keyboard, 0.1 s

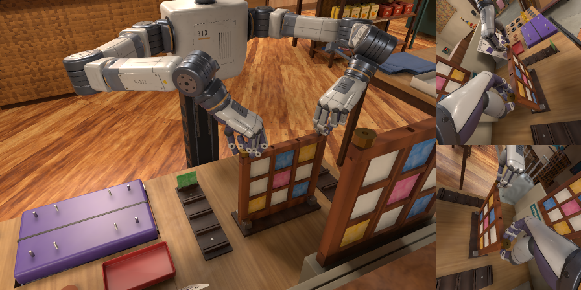R 51 444 567, -1 100 0, 99 1 -17, 25, tips 15 27 124, 24 67 126, 7 66 126, -10 40 66, -22 40 59. L 268 444 652, 0 100 -1, 79 1 61, 11, tips 13 -34 123, 23 -64 126, 5 -55 123, -10 -43 56, -22 -42 51. Base. Camera 719, -2 60 80, 100 3 0

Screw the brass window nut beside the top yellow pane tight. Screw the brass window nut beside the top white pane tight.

R> q6 x8 thumb 0 2 0 index 1 -3 0 middle 0 -2 0 L> x10
